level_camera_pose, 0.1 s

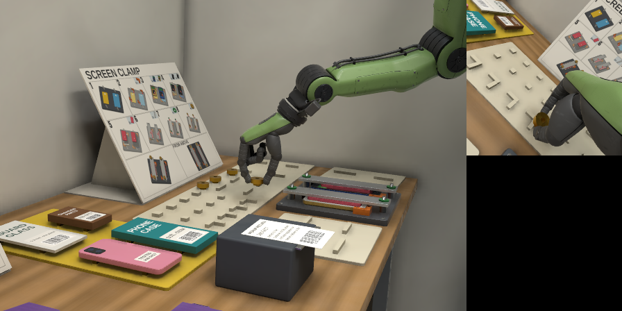R 60 286 1170, -2 100 1, -99 -2 14, 11, tips 15 28 124, 15 64 125, 7 45 63, -10 42 56. Base. Camera 345, 1 20 98, 100 -4 0
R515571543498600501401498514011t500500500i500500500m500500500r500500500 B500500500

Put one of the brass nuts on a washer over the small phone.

R526570546499600501401499514000t501514496i502487497r500499500
